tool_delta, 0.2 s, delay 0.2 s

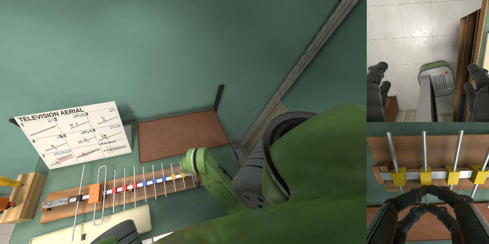R 32 682 222, -7 96 26, -98 -1 -22, 0, tips 18 -5 146, 18 6 146, -18 6 147, -18 -5 147. L -485 625 -311, 0 100 0, -15 0 99, 126, tips 18 74 147, 18 -74 147, -18 -74 147, -18 74 147. Base. Head -25 55. Camera 759, 0 82 57, 100 0 0

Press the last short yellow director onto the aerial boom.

R500500492500500500500t500504496i500491494m500489493r500511493 L500500500 B500500500
